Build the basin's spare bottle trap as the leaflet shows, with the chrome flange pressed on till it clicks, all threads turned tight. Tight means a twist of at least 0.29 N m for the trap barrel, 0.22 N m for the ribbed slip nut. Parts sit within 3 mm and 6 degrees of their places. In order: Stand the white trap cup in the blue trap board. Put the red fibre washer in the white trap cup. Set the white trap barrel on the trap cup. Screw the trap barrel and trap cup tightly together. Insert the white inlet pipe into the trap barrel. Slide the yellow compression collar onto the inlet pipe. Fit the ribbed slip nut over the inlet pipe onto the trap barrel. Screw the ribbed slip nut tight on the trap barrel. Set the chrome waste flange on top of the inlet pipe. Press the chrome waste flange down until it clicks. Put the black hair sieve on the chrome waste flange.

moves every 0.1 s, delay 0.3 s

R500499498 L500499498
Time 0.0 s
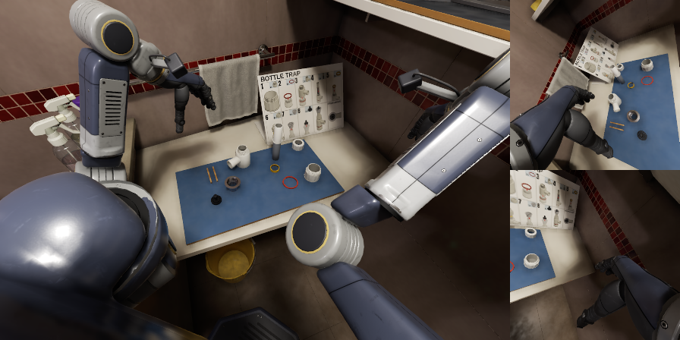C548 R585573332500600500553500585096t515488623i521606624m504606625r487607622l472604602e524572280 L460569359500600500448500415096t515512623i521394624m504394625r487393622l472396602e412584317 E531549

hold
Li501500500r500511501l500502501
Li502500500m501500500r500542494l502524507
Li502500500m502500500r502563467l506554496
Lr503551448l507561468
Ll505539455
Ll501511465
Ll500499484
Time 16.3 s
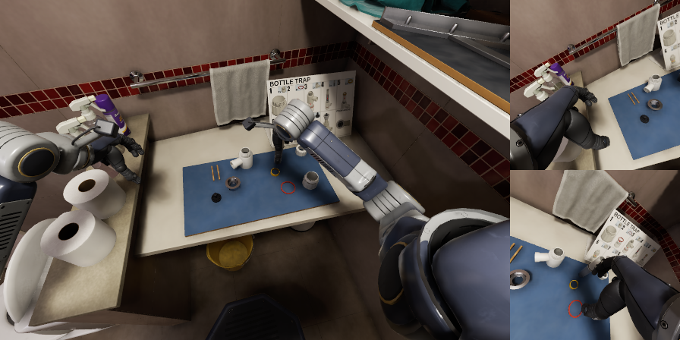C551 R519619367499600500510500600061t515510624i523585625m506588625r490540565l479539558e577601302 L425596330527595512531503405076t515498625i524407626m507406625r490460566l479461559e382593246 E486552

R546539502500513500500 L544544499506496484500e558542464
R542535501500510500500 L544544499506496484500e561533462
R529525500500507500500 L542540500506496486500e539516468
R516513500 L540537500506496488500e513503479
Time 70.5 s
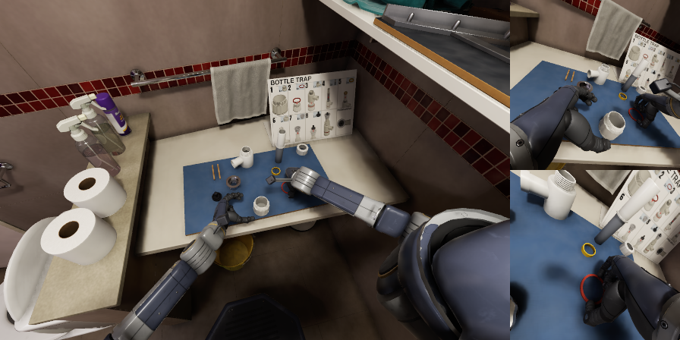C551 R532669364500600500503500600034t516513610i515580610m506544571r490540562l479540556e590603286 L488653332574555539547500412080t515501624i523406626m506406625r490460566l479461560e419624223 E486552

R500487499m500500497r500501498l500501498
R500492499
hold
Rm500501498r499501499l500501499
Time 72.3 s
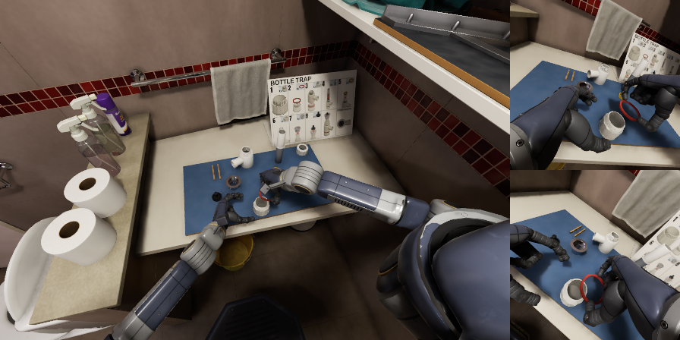C551 R506650343487599491456502590034t516513610i515580610m506545564r490542558l478541552e596594290 L488653332574555539547500412080t515501624i523406626m506406625r490460566l479461560e419624223 E486552

hold
hold
R500502500500500501500
R501505501
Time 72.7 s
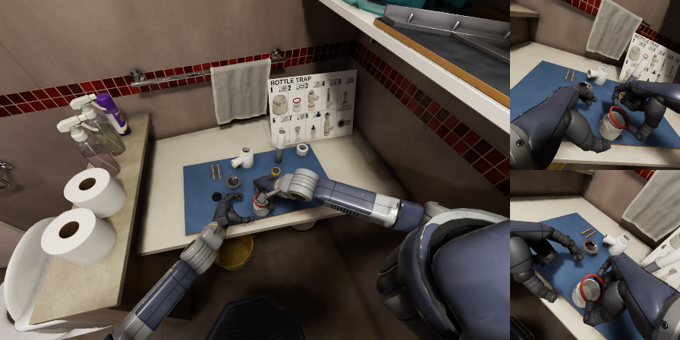C551 R503654340485598491452501588034t516513610i515580610m506545564r490542558l478541552e595596289 L488653332574555539547500412080t515501624i523406626m506406625r490460566l479461560e419624223 E486552

R501506500500500501500
R501506499
R499503498
R497500498
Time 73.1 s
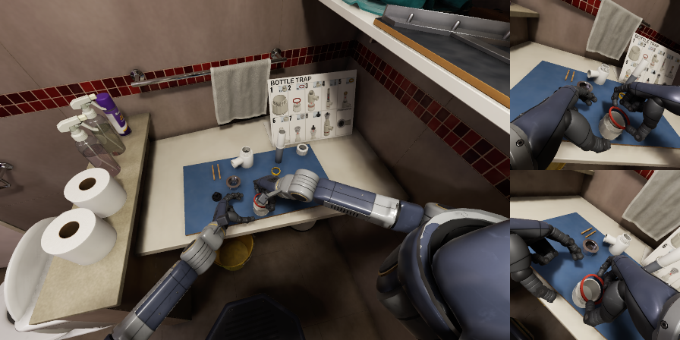C551 R504655341484598490452501588034t516513610i515580610m506545564r490542558l478541552e595596289 L488653332574555539547500412080t515501624i523406626m506406625r490460566l479461560e419624223 E486552

R497499498
R497500498
R498500498501500499500
R499500498502500497500
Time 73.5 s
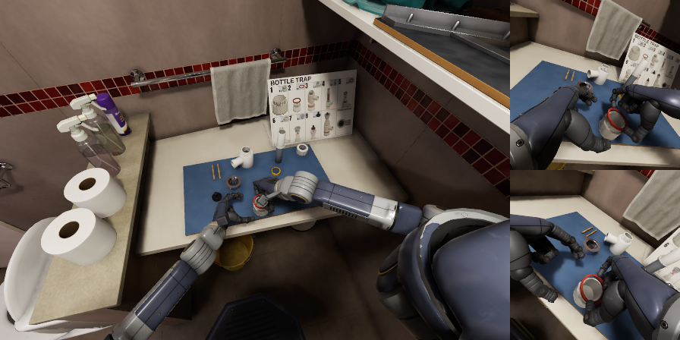C551 R503657340484598490452501588034t516513610i515580610m506545564r490542558l478541552e595597288 L488653332574555539547500412080t515501624i523406626m506406625r490460566l479461560e419624223 E486552

R499501498503500494500
R499503498504500493500
R499504499504500494500
R499503499503500495500
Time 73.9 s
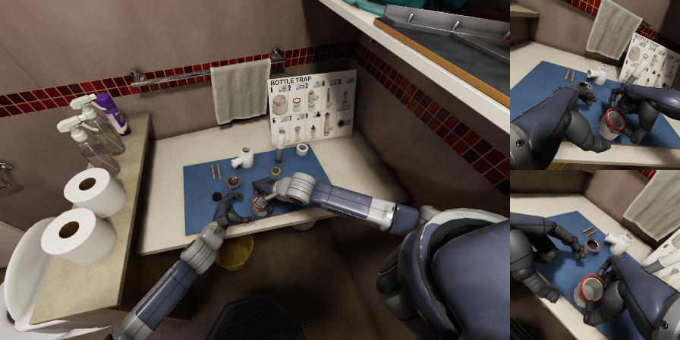C551 R503657340487599492452501588034t516513610i515580610m506545564r490542558l478541552e594598288 L488653332574555539547500412080t515501624i523406626m506406625r490460566l479461560e419624223 E486552

R500502499
hold
hold
hold
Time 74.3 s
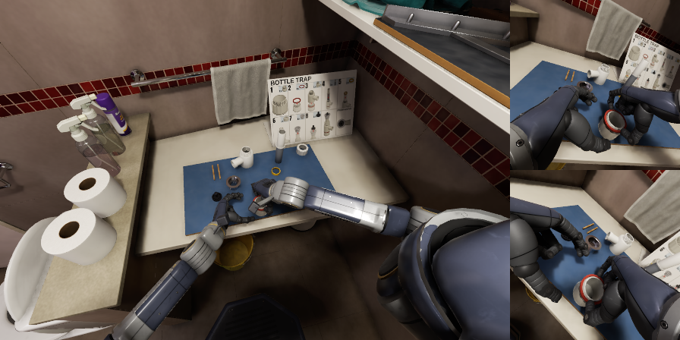C551 R503658340496600497452500588034t516513610i515580610m506545564r490542558l478541552e591600289 L488653332574554539547500412080t515501624i523406626m506406625r490460566l479461560e419624223 E486552

hold
R500501499
R500504499
R500504499
R500503499
hold
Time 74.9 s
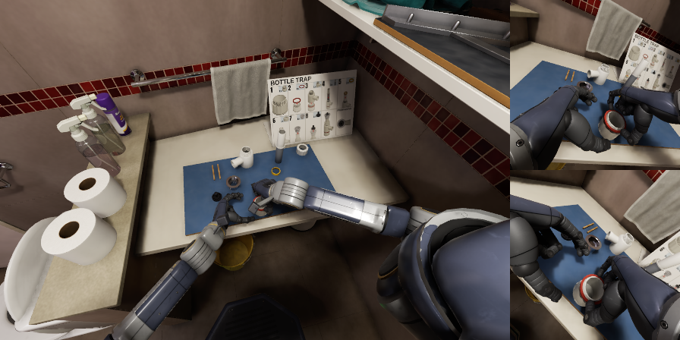C551 R503659340496600497452500588034t516513610i515580610m506545564r490542558l478541552e591600289 L488653332574554539547500412080t515501624i523406626m506406625r490460566l479461560e419624223 E486552

hold
hold
Rt500503500i500498500
R499498499t500499500i500499500
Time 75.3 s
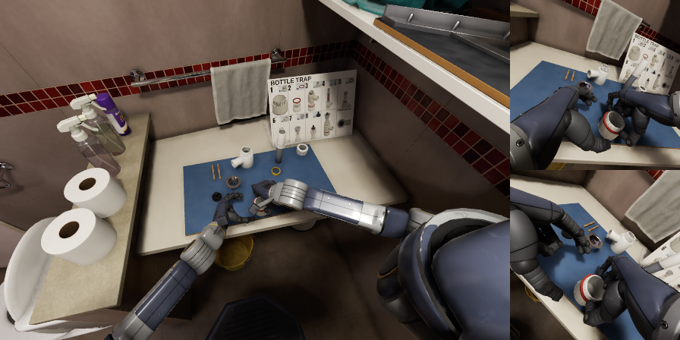C551 R503661340496600497452500588034t516513610i515580610m506545564r490542558l478541552e591601289 L488653332574555539547500412080t515501624i523406626m506406625r490460566l479461560e419624223 E486552

R499496499t500498502i500502502
R500494499t500497505i500503505
R500491499500500499500t500496508i500508511m500499503r500500502l500500502
R500485500t500493512i500507513m500499505r500498503l500499504 L501500499
R498474506t501494509m500500506r500499506e501488514 L504503501
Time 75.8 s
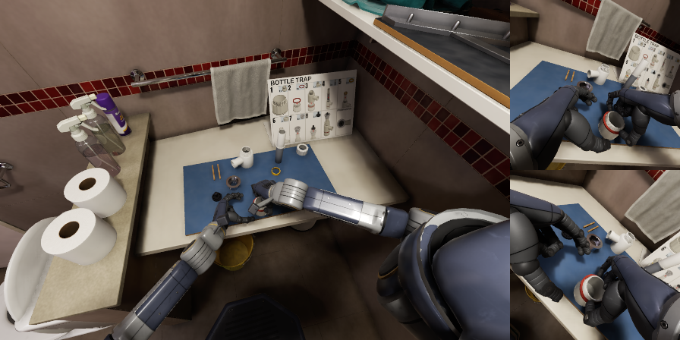C551 R503660340496600497452500588035t516512610i515580610m506545564r490542558l478541552e591601289 L488653332574554539547500412080t515501624i523406626m506406625r490460566l479461560e419624223 E486552

R496465515i500503504m500500506l501498503e498483523 L509506504
R491470532t502498502m500500505r500500504l501499503e489482531 L515511507
R486481548501500499500t501498501l501499503e480482536 L519515510500499500500
R484489555r500500502e474482535 L521516511
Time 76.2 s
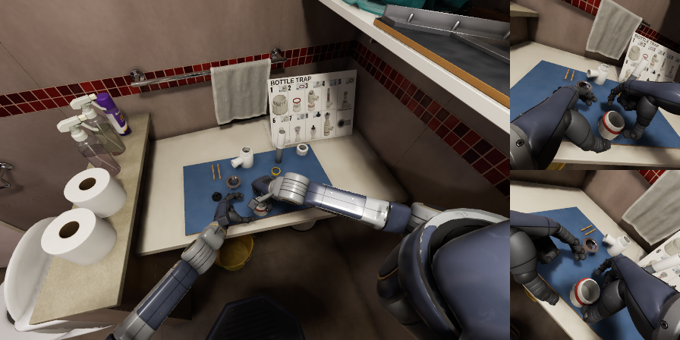C551 R502653341496600497452501588047t516505623i515590624m506544569r490540561l478540556e591598292 L489654332574554539547500412080t515501624i523406626m506406625r490460566l479461560e420624223 E486552

R484493556501500499500t498499500m500500501e471483532 L521515510
R485494556502500499500e468484530 L517512507
R484494556502500499500e465485527 L511508504
R485495554502500499500e463486523 L504503502
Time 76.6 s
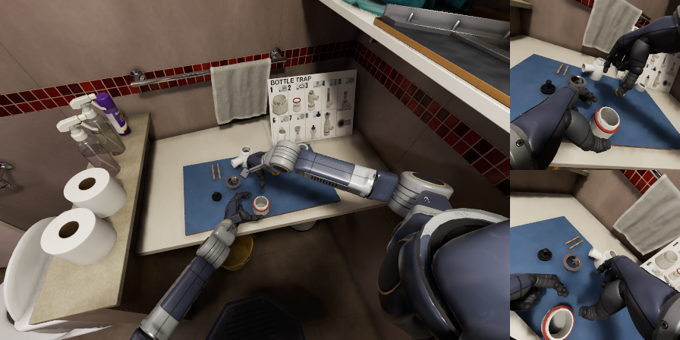C551 R497643361497600497452501588050t517502625i515591625m506544574r490540565l479539559e583590307 L497660337574554540548499412080t515501624i523406626m506406625r490460566l479461560e434627224 E486552

R487496549502500499500e463487519 L500500500
R491497534 L500499498
R495498518
R500499507
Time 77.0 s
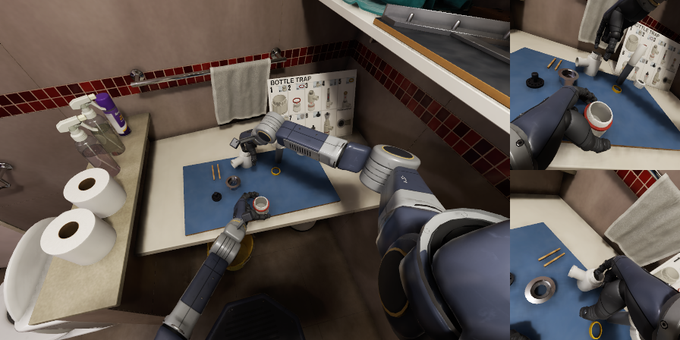C551 R490641386499600498452501588051t516502625i515591625m506544574r490540566l479539559e568582319 L502664340574554540548500412080t515501624i523406626m506406625r490460566l479461560e446627225 E486552

hold
R501500499
hold
L499500498501500500500
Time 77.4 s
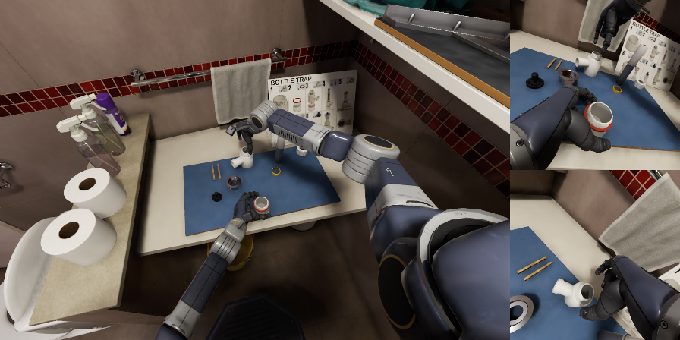C551 R487640396500600499452501588051t515502625i515591625m506544574r490540566l479539559e560580322 L503664340574554540548500412080t515501624i523406626m506406625r490460566l479461560e446627224 E486552

hold
hold
R501500499
hold
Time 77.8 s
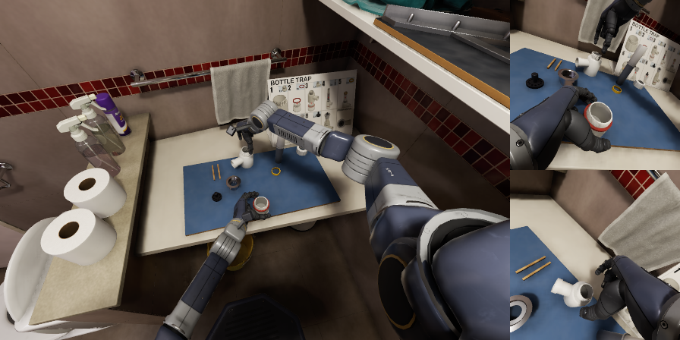C551 R487640396500600500452500588051t515502625i515591625m506544574r490540566l479539559e560580322 L502664340574554540548500412080t515501624i523406626m506406625r490460566l479461560e446627224 E486552

hold
hold
Ri500501500m500500501
Rt499497500i502504501m499501512
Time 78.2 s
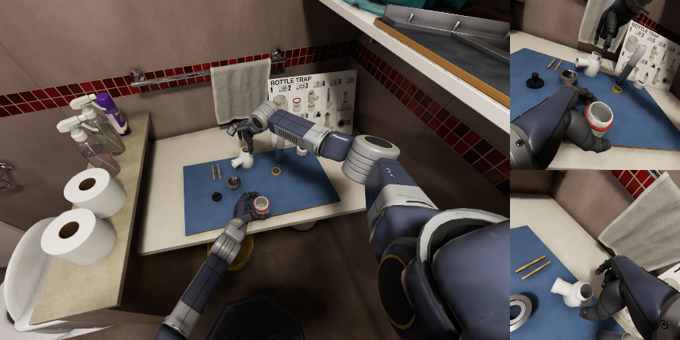C551 R488640396500600500452500588051t515502625i515591625m506544574r490540566l479539559e560580322 L502664339574554540548500412080t515501624i523406626m506406625r490460566l479461560e446627224 E486552

Rt500492500i505509500m498513534
Rt500488499i506512499m499543547
Rt500489498i507509498m501557536
Rm502547516
Rm501526501
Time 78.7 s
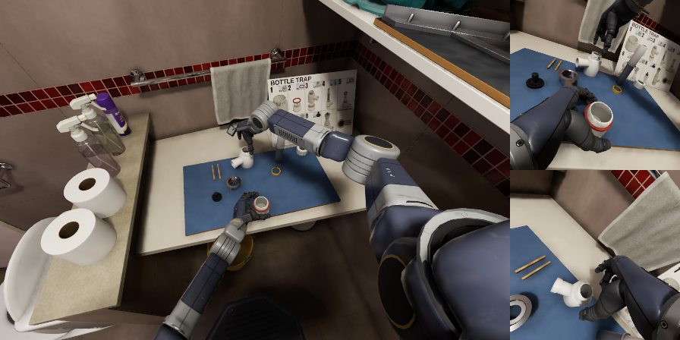C551 R488640396500600500452500588062t515496625i518598626m505549599r490540566l479539559e560580322 L502664339574554540548500412080t515501624i523406626m506406625r490460566l479461560e446627224 E486552

hold
Rm500504500
R500502498t500508501i500491501m500490500 Lt500494500i500504500m500505500
R499508498t500512501m500487500
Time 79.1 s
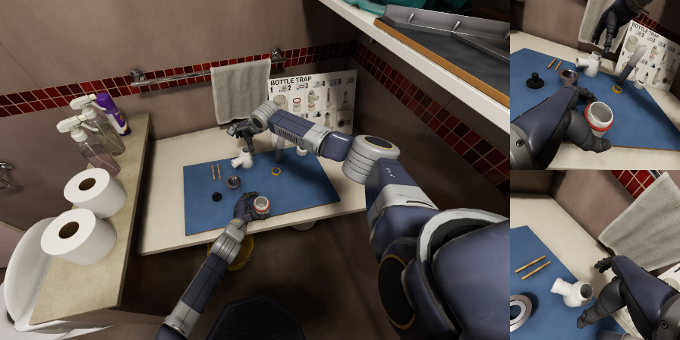C551 R488640396500600500452500588096t515488623i524605624m506604625r490540566l479539559e560580322 L502664339574554540548500412080t515501624i523406626m506406625r490460566l479461560e446627224 E486552

R499515499t500508501i500492501m500488500 L499499498t500494500i500504500m500505500
R500521499t500506500i500494500 Lt500494500i500504500m500505500
R500522499t500505500i500497500 Lt500494500i500504500m500505500
R500521498t501516501i499492501m500493500r500500498l500500499 Lt500495500i500504500m500505500
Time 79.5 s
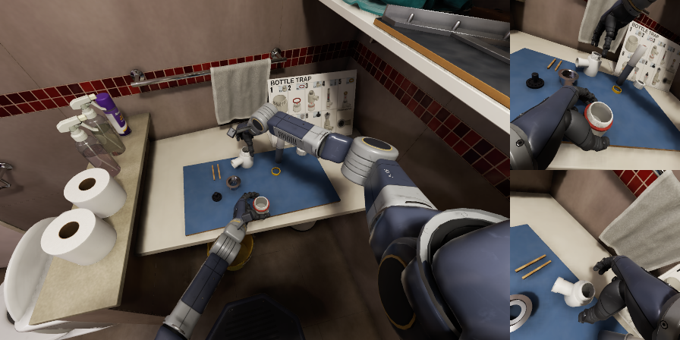C551 R487643396500600500452500588084t515497624i524597625m506596625r490540566l479539559e560581322 L502664340574554540548500412071t515496624i523410625m506410625r490460566l479461560e446627224 E486552

R500516499501501500500t500505501i500497501m500497500r501500500l500500501 Lt500495500i500505500m500505500
R499511499t500498500i500499500m501500500r500500501l500500501e495502500 Lt500495500i500505500m500505500
R499506499i500502499m500503500r500500501 Lt500500501i500505500m500505500
R500501499m500502500 Lt500501500i500505500m501500500
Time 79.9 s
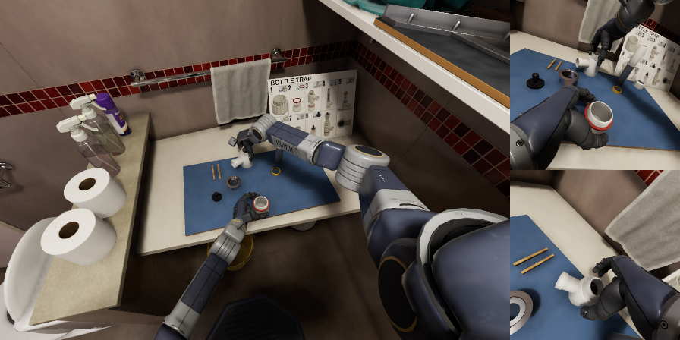C551 R488653396500600500452500588067t515507625i523590626m506589625r490540565l479539559e557585320 L502664339574554540548500412060t515490624i523414625m506416625r490460566l479461560e446627224 E486552

Li500505500m500499500
Lt500501500i500505500
L500500498t501487499i500505499m500507498r500500499l500500499
Lt502472496i499511498m500514497r500500497l501500497
Lt503461491i499516497m500518495
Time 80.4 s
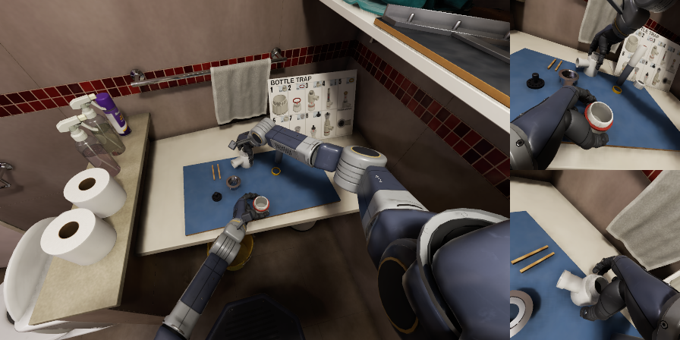C551 R488655396500600500453500588074t515502625i523591625m506591625r490540566l478539560e556586320 L502664339574554540548500412057t515491624i523420626m506417626r490460566l479461560e446627224 E486552

L500500498t502464492m499517496r500500497l501499497
R499498498 Lt502463491i498519496m499519495r500500497l501500497
Lr500500497
R500499499 Lr500500497l500500498
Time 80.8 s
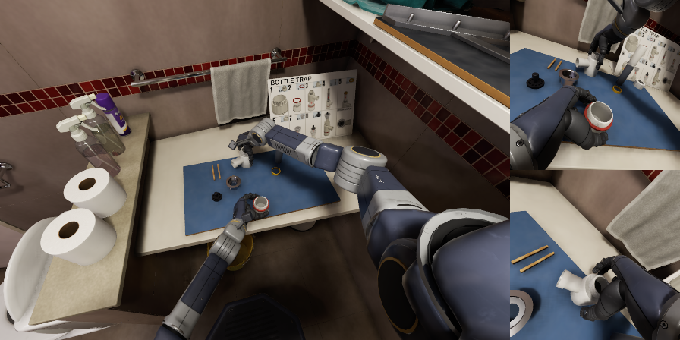C551 R488655396500600500453500588074t515502625i523591625m506591625r490540566l478539560e556586320 L502664339574554540548500412053t516488624i524422625m506420625r490460564l479461557e446627224 E486552

hold
Rt500504500i500495500m500496500 Lr500500497l500499498
Ri500494500m500495500
Rt500504500i500494500m500495500
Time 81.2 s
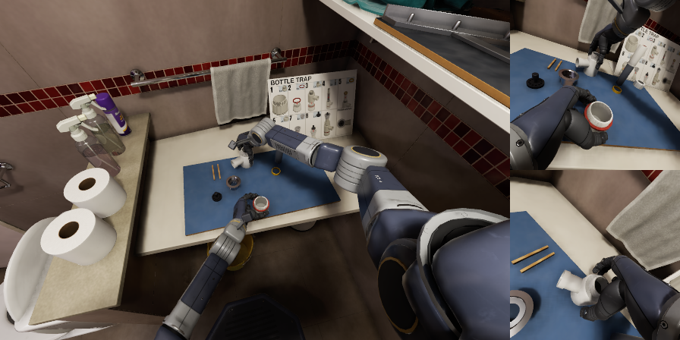C551 R488655396500600500453500588074t515502625i523591625m506591625r490540566l478539560e556586320 L502664339574554541548500412052t515488624i523422625m506420625r491460560l479461554e446627224 E486552

Rt500504500i500494500m500495500 Lr499499499l500499499
Rt500504500i500494500m500495500
Rt500504500i500495500m500495500
Rt500504500i500495500m500495500 Lr500499499l500499499
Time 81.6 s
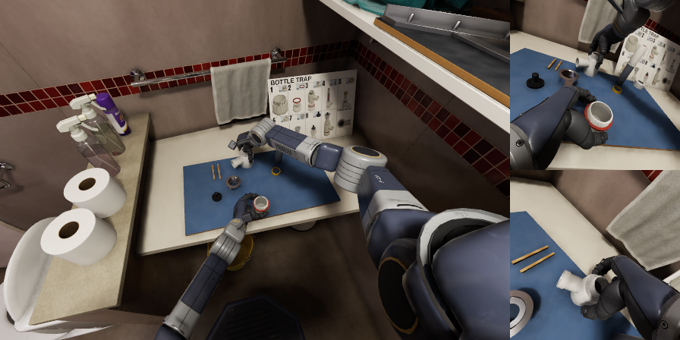C551 R488655396500600500453500588064t515506625i523585625m506586625r490540566l478539560e556586320 L502664339574554540548500412052t515488624i524422625m506420625r491460558l479460552e446627224 E486552

Rt500504500i500495500m500495500
Rt500501500i501500500m500499500
Rt501514499i500495500m500494499r500500498l501500498 Lr500498499
Rt502529495i499488498m500488496r500500497l501500497
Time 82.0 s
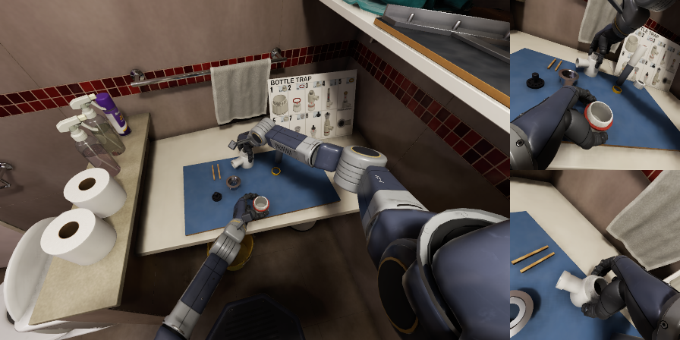C551 R488655396500600500453500588056t515509625i523579625m506581625r490540566l478539560e556586320 L502664339574554540548500412052t515488624i524422625m506420625r490459557l478459551e445627224 E486552

Rt503537492i498483497m500483495r500500497
R500497499t502535492i498483497r500500497l501500497
R500490499t502537491i498480496m499481495r500500497
R500482499r500500497l501500498
R500479498r500500497l500500498
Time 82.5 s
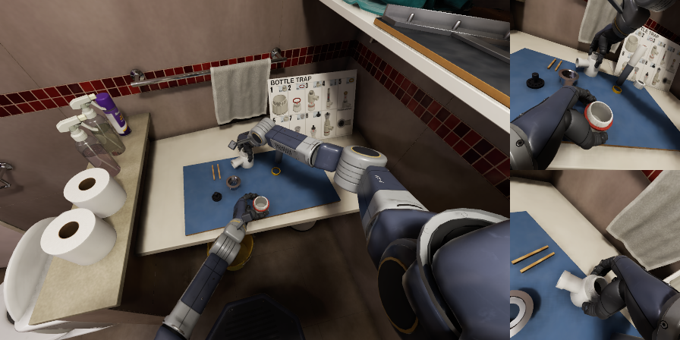C551 R488655396500600500453500588052t516512624i524578625m506580625r490540563l479539557e556586320 L502664339574554540548500412052t515487624i524422625m506420625r490457556l478458551e445627224 E486552

R499480498
R500487499i498481496r500501497l500500498
L500500498499500500500
hold
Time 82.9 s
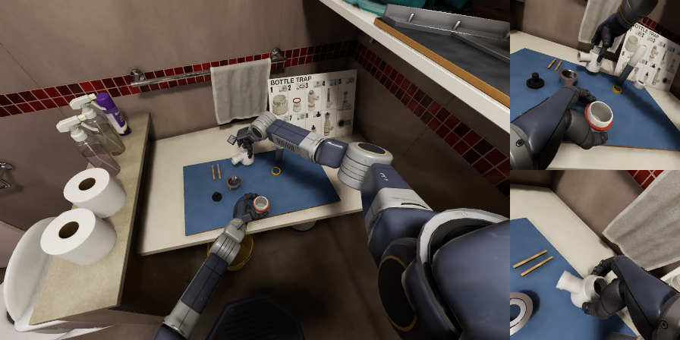C551 R488648396500600500453500588051t515512625i524577625m505579625r490540560l479539554e558584321 L502664339574554540548500412052t515488624i524422625m506420625r490457556l478458551e445627224 E486552

Rr499501499l500501499 L500500498500500500500
hold
hold
R500492498500495500500r500501499l500501499
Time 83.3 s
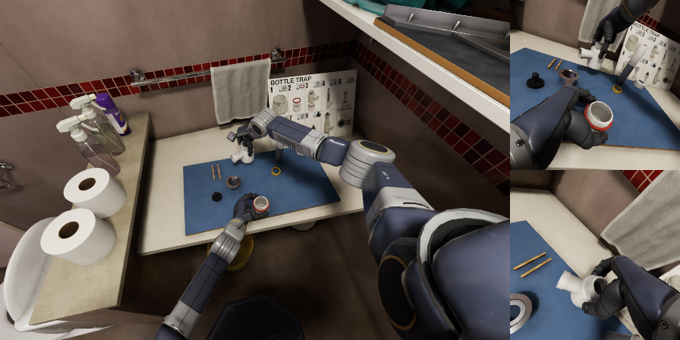C551 R488646396500600500453500588051t515512625i524578625m505579625r491541557l479539553e559583321 L502664339574555540548500412052t515488624i524422625m506420625r490457556l478458551e446627224 E486552

R500483495500489500500
R502476486501480499500e517491499
R505474477502471499500e523492497
R507480472501467499500
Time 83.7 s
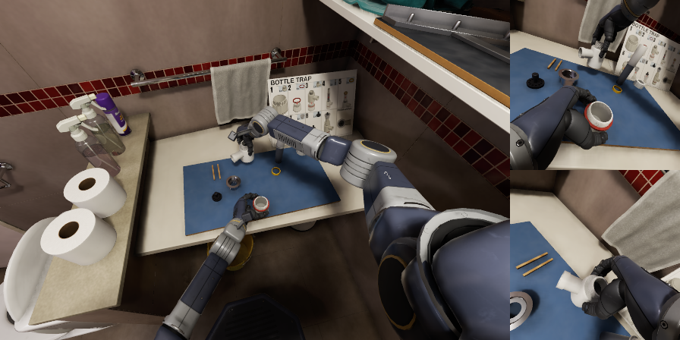C551 R488643396500600500448500585051t515512625i524578625m505579625r490542556l478541552e559583321 L502664339574555540548500412052t515488624i524422625m506420625r490457556l478458551e446627224 E486552

R507487470501466499500
R507493470501465499500
R506497470501465498500
R506498471500466498500e501500500
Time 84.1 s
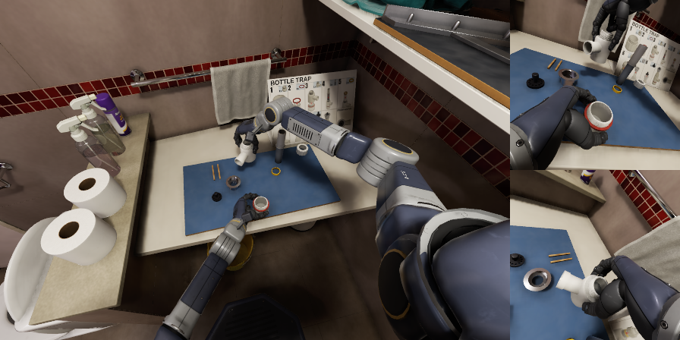C551 R490635386501600503417500555051t515512625i524578625m505579625r490542556l478541551e568580320 L502664339574555540548500412052t515488624i524422625m506420625r490457556l478458551e445627224 E486552

R506498472500466498500e499497502
R506499473501466497500e496497503
R505500473500466497500e492496505
R506500473500466497500
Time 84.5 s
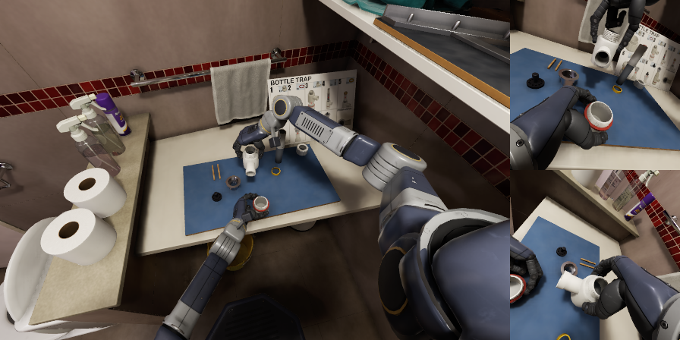C551 R493633374502600506400502506051t515512625i524578625m505579625r490542556l478541551e572582318 L502664339574555540548500412052t515488624i524422625m506420625r490457556l478458551e446627224 E486552

R506499472500466496500
R506499472500466496500
R506500471500466496500e491493506
R507500470500466496500e492492506
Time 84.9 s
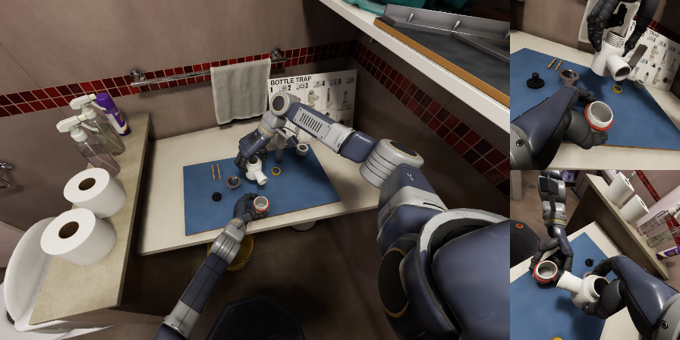C551 R496633362503600508411506455051t515512625i524578625m505579625r490542556l478541551e570581319 L502664339574555540548500412052t515488624i524422625m506420625r490457556l478458551e446627224 E486552

R508501468500466495500t501537490m501481495r500501499l500501500e492494505
R508504465500467495500e494497503
R508507465500470496500e496500501
R505510474499478497500e496502500
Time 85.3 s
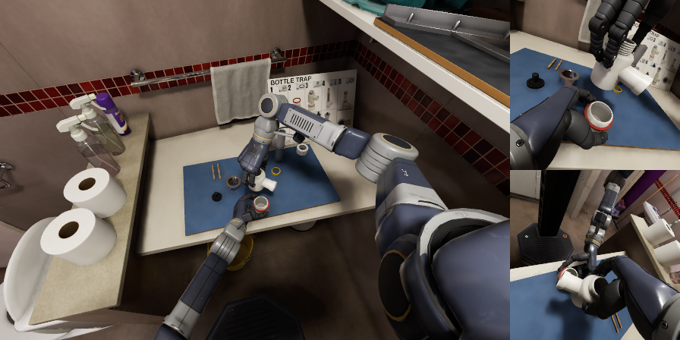C551 R499633349504599511447511416051t515512625i524578625m505579625r490542556l478541551e567578321 L502664339574555540548500412052t515488624i524422625m506420625r490457556l478458551e446627224 E486552

R503510486499487498500
R501506494
R500502498500499499500
Rt504537491
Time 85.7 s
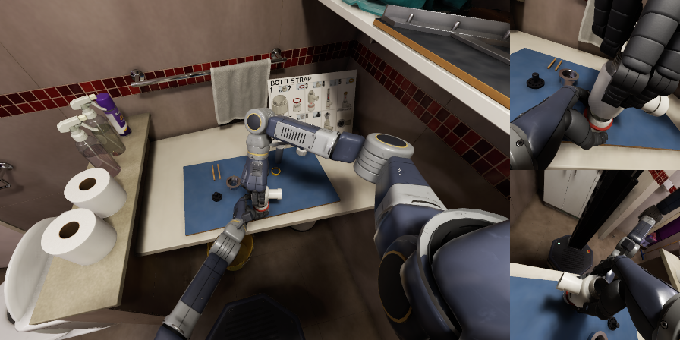C551 R502637337505599513485513402051t514512624i524577625m507579625r490543556l478542551e566578322 L502664340574555540548500412052t515488624i524422625m506420625r490457556l478458551e446627225 E486552

hold
hold
hold
R500502500500500501500
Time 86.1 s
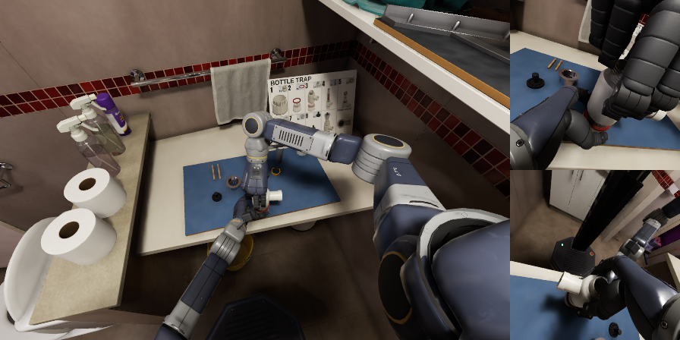C551 R502639336505599512487513402051t514512624i524577625m507579625r490543556l478542551e565579322 L502664339574555540548500412052t515488624i524422625m506420625r490457556l478458551e446627225 E486552

R500505500499500502500
R501506499
R500505499
R500503500t505537491m499481495
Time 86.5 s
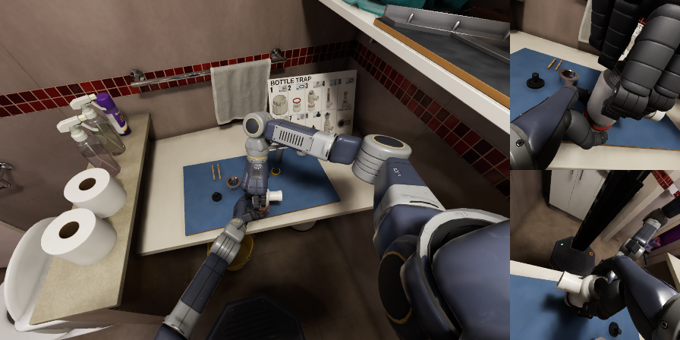C551 R502639337504599512487513402051t514512624i524577625m507579625r490543556l478542551e565579321 L502664339574555540548500412052t515488624i524422625m506420625r490457556l478458551e446627225 E486552

R500500501
R500499502
R500499502
R500500503497500500500
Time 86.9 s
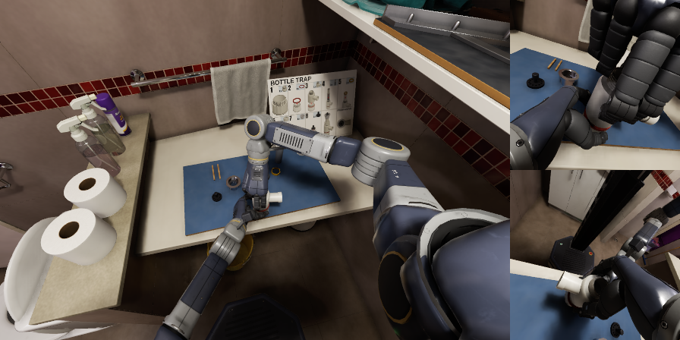C551 R502642337504599511487512402051t515512624i524578625m507579625r490543556l478542551e565580321 L502664339574555540548500412052t515488624i524422625m506420625r490457556l478458551e446627225 E486552

R500501505494500501500
R500502505493500501500
R501502504493500501500
hold
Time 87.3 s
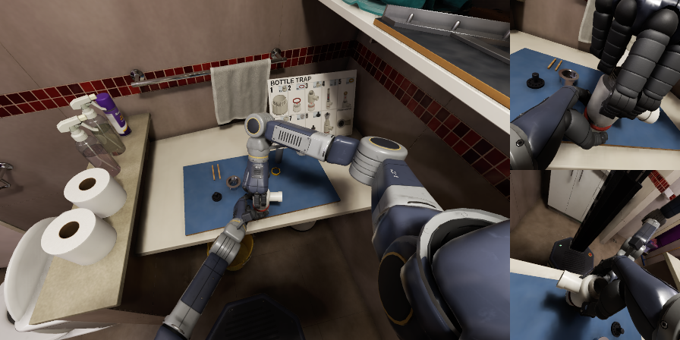C551 R503642339503600508487508401051t516512624i524578625m506579625r490543556l478542551e564580321 L502664340574555540548500412052t515487624i524422625m506420625r490457556l478458551e446627225 E486552

R499501499
hold
hold
Rt502537491
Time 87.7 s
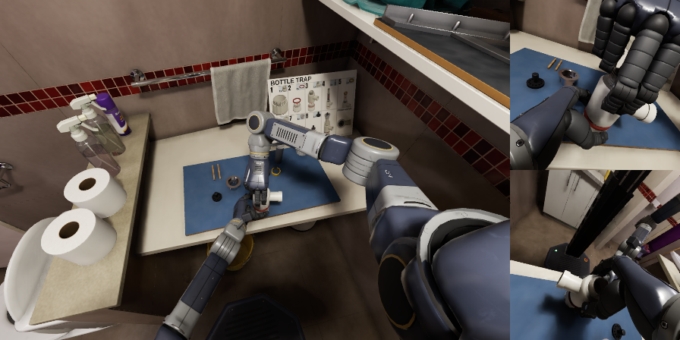C551 R503643340502600499487500401051t516512624i524578625m506579625r490543556l478542551e560581322 L502664340574555540548500412052t516487624i524422625m506420625r490457556l478458551e446627224 E486552

hold
R500500500500503500500
R500501499500518500500e514504495 Lt501464491i498520496m500519496
R500501499500534500500
R500501499500541500500
